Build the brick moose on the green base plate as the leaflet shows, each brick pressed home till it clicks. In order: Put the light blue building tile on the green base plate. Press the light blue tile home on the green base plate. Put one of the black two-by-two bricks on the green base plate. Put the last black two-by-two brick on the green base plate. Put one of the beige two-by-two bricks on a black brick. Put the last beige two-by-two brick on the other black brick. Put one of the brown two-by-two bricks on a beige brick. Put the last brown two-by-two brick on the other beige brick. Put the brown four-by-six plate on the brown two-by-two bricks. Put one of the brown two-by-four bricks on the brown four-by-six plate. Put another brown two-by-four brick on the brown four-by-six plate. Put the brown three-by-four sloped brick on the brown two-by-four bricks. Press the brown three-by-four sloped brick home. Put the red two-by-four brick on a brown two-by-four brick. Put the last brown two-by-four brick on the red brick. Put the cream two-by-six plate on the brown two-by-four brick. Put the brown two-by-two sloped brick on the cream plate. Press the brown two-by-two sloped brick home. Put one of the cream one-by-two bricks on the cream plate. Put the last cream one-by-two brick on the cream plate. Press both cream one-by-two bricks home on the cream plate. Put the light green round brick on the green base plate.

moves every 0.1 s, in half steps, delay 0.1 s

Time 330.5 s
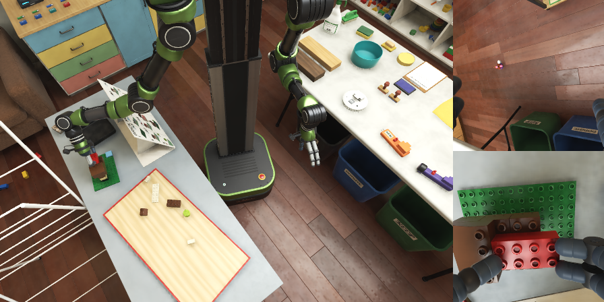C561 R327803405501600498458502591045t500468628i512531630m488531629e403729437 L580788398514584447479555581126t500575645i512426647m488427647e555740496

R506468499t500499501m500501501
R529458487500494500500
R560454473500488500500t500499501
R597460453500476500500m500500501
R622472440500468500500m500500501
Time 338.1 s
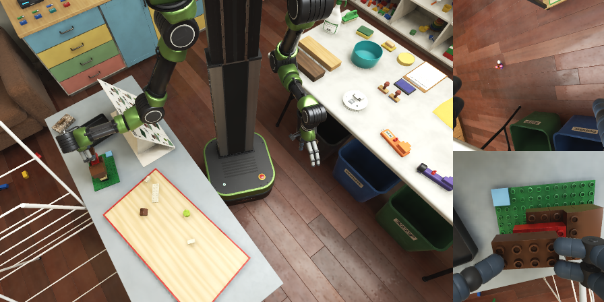C561 R327795408499600502541502409043t500470629i512530631m488530631e413733427 L580788398514584447479555581126t500575645i512426647m488427647e555740496

hold
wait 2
R500498500
R498502501500498500500
R498506501
R501510502
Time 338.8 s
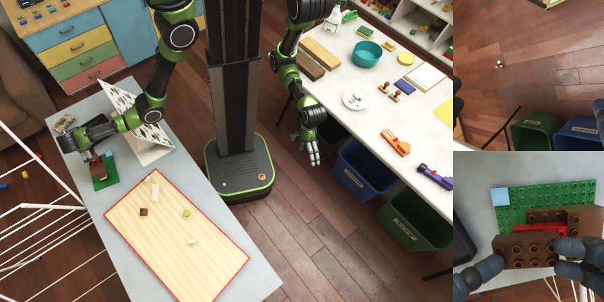C561 R326796408499600502541502409043t500470629i512530631m488530631e412733427 L580788398514584447479555581126t500575645i512426647m488427647e555740496

R503510501
R503512501
R503512501
R501514502
R504518503
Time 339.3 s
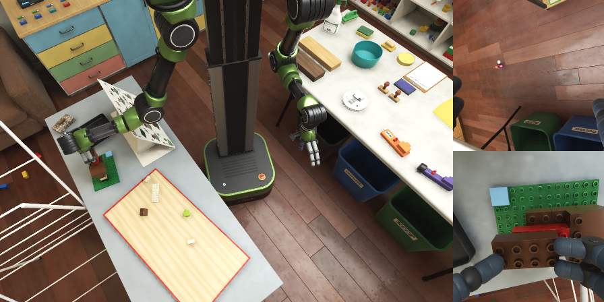C561 R326798408499600502541502409043t500470629i512530631m488530631e412733426 L581788398514584447479555581126t500575645i512426647m488427647e555740496

R504522503
R504526503
R504530503
hold
hold
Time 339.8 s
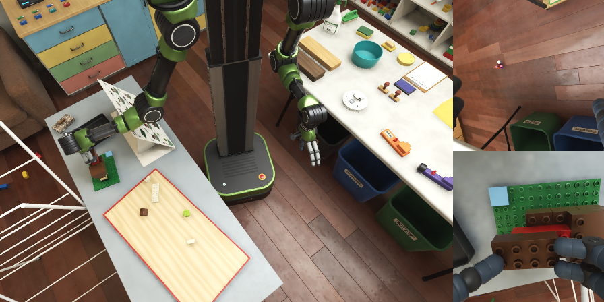C561 R326799408498600501541502409044t500469629i512530630m488530630e412732426 L581788398514584447478555581126t500575645i512426647m488427647e555740496

hold
hold
R503510501t500513495i500490498m500490498
R501498502t500500501i500499500m500499500
R501496502t500498500i500501500m500501500
Rt500499500
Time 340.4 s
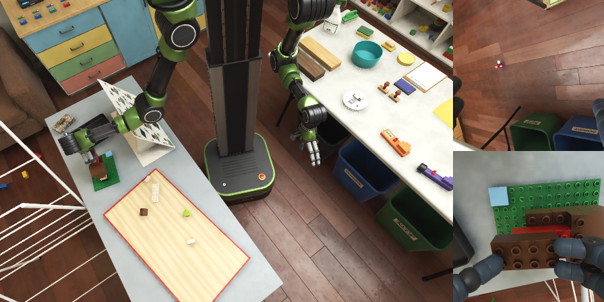C561 R326799408499600502541502409044t500469629i512530630m488530630e412733426 L581788398514584447478555581126t500575645i512426647m488427647e555740496

Rt500499500
Ri500501500
hold
Ri500501501m500501501
R501496502t500499501
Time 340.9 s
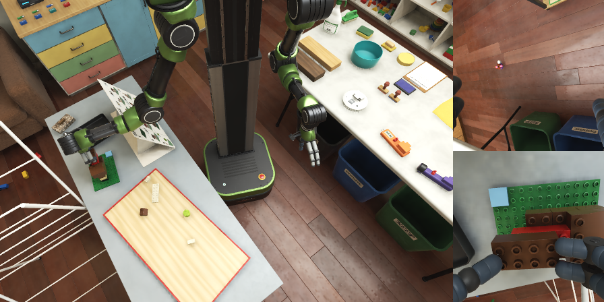C561 R326799408499600502541502409046t500468629i512531630m488531630e412733426 L580788398514584447479555581126t500575645i512426647m488427647e555740496

R501492502m500501501
R501484502
R503472501
R519460492500494500500
R548452479500486500500
